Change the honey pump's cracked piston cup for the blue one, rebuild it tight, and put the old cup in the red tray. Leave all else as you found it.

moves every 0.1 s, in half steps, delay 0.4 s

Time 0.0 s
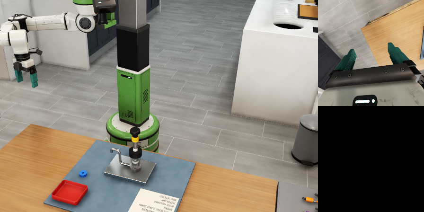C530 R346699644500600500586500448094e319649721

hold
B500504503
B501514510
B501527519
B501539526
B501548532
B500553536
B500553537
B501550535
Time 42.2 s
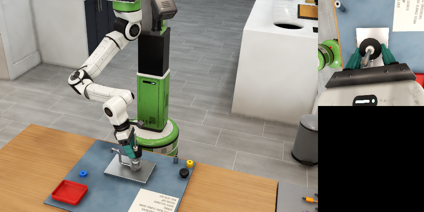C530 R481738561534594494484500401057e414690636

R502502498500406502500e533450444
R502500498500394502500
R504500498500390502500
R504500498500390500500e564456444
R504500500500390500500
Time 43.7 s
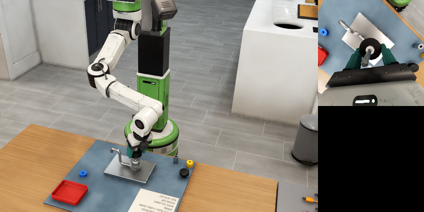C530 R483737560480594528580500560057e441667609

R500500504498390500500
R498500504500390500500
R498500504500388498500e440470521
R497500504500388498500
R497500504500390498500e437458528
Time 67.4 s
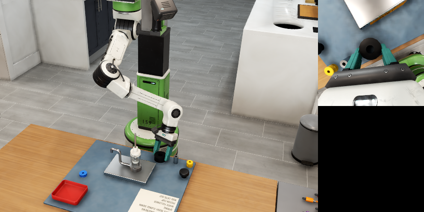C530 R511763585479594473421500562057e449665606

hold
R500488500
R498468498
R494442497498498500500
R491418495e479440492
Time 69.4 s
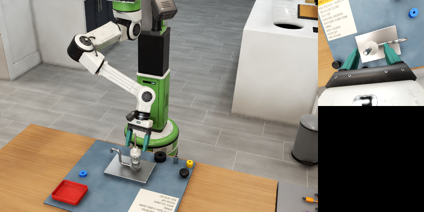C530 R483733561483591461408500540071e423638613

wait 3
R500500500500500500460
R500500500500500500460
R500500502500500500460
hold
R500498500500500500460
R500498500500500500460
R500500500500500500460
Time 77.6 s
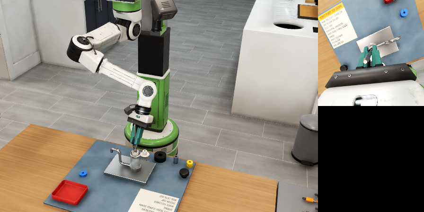C530 R482716560478591464416500554011e421634614

R417486532500508500500e436478550
R400494540500508500500e425484564
R394500543500508500500e422488572
R394500543500508500500e429490575
R394498541500508500500e431490581
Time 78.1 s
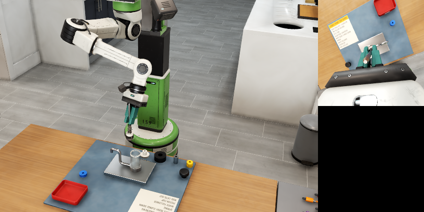C530 R474700563477591465417500555011e415622619

R394502543500508500500e438490584
R392508543500508502500
R400524540500506502500
R414548535500506500500
R435574526
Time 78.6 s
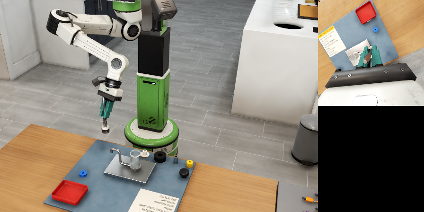C530 R446700574474591466421500561011e396619638

R458594517500504500500
R481606508
R494612503e500580484
R500608502e506580481
R502596502
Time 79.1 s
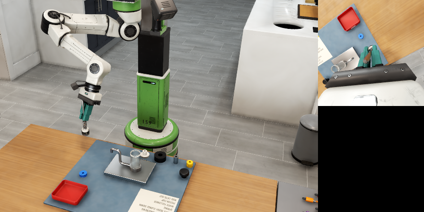C530 R423715583472591468424500565011e382629657

R502574502
R500548502
R500524500
hold
hold
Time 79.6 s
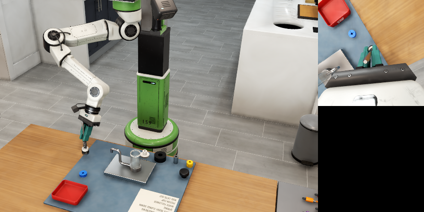C530 R422742584472590468425500566011e383649654

hold
R500500500500500500540
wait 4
R500502500498500502500
R498508500491500509500
R498514498484500514500
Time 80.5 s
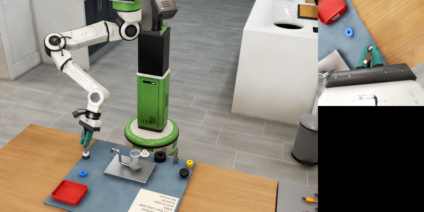C530 R422745584472590468425500566011e383652654

R498520496476500519500
R498522496473500523500e511572509
R498524498473500525500e515590520
R498522498473500525500e518594528
R498522498471500524500e523590527
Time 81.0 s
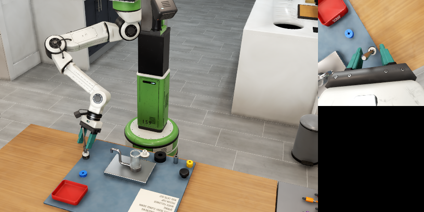C530 R422747584467587463425500566051e384656654

R498522498471500524500e526584529
R500518498474500521500e528576529
R500514500480500519500e525564527
R500508500487500512500e516538516
R500502500e507514505
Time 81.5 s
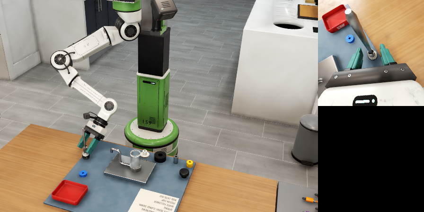C530 R421753583451566443425500566051e388677659

hold
hold
hold
hold
hold
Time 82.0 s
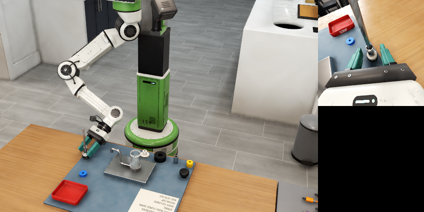C530 R421756582443549435425500566051e393690664

R500500500500500500460
R500500500500500500460
R500500500500500500460
hold
hold
R500498500500500500460
R500498500500500500464
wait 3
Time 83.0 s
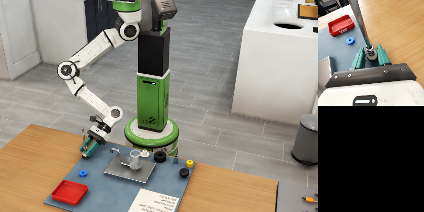C530 R421756582443550435425500566029e393690664

R500486502
R500464502
R500434500
R500406500
R500390500
R500386500
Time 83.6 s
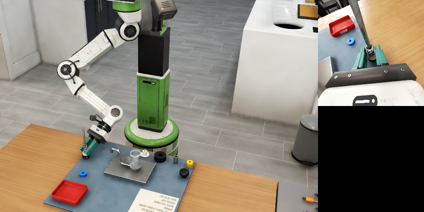C530 R421754583443550435425500566028e393690664

R500386500
R500388500
R506404501500498500500
R521430504
R541474509500494500500
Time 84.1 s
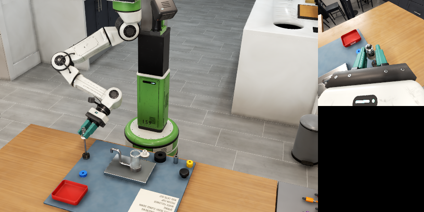C530 R421725583443550435425500566028e386677665

R562522513500492500500
R576558515498490500500
R583574516500488500500
R583578518500488500500
R581578518500488500500
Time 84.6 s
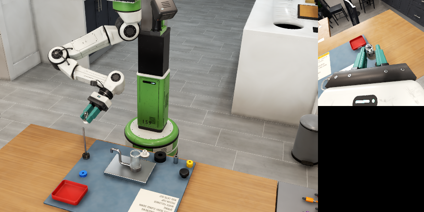C530 R427711584445550433422500563028e384672662

R581578518500488500500e554580497
R583578518502488500500e562606531
R583578520500488500500e566608546
R581578518500488500500e564580526
R570580516500490500500e553550506
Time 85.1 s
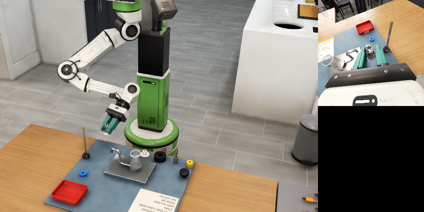C530 R451733589453550427416500554028e398690654

R550582510500492500500e540532499
R527568507
R510546503
R502524502
R500510500
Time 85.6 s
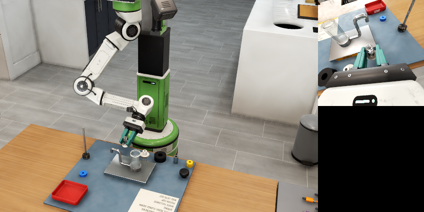C530 R470754593460550423411500546028e414710659

hold
hold
R500500500500498500526
hold
hold
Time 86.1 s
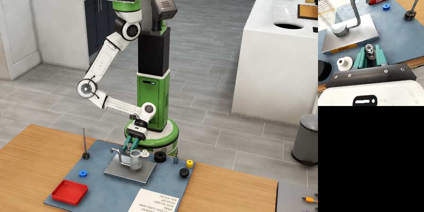C530 R471761593460550423411500546028e416711660

hold
hold
R500498500
R500498500
hold
hold
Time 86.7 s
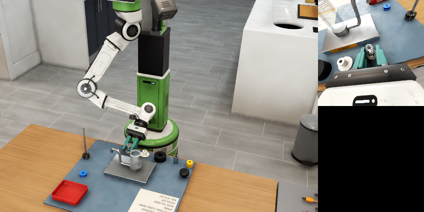C530 R471761593461550422411500545033e416711660

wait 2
R500498500
R500486500
R500464500
R492438501500502500500
R478414501500506500500e474484505
R452412502500510500500e468492534
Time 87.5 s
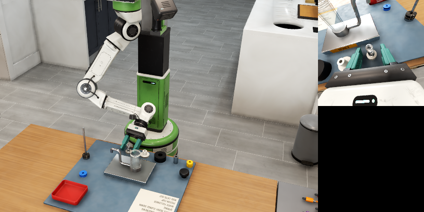C530 R471761593461550422411500545054e416711660

R422428503500514500500e456488550
R400458504500518500500e448476551
R392494503500520500500
R396530505500520500500
R408558505498518500500
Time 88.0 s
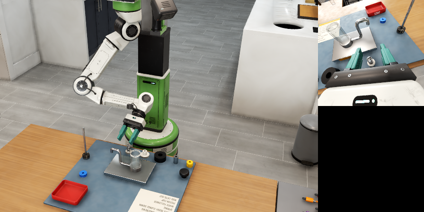C530 R466744594458550424412500548054e411708662

R424564505498514500500
R446552505500510500500
R468532502
R486514502
hold
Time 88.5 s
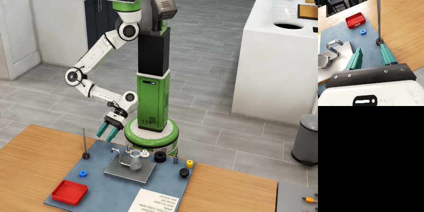C530 R440745594447550432421500562054e399702674

R502500500
hold
hold
hold
hold
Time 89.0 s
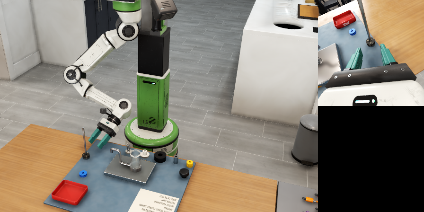C530 R432753595444550434424500565054e397702678

R488506485500502500492
R474512469
R465518460
R463518458
R467516462
R474514469
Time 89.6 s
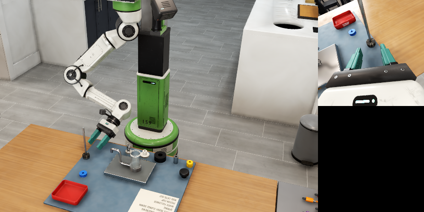C530 R430754593443550435425500566054e398702677

R486508484
hold
hold
hold
hold
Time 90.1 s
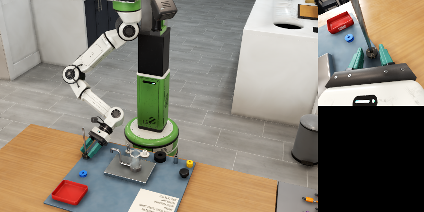C530 R422759583443550435425500566046e397700674

hold
hold
R500500500500500500460
R500500500500500500460
R500498500500500500460
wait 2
R500500500500500500460
R500500500500500500467
hold
R502488502
R504468502502498500500
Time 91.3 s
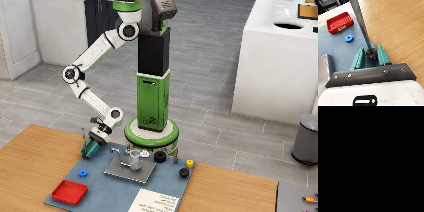C530 R422759583443550435425500566033e397700673

R515456504509496493500
R538460512522490483500
R561472519531484476500
R573482523537480471500
R578490525543478471500e492482483
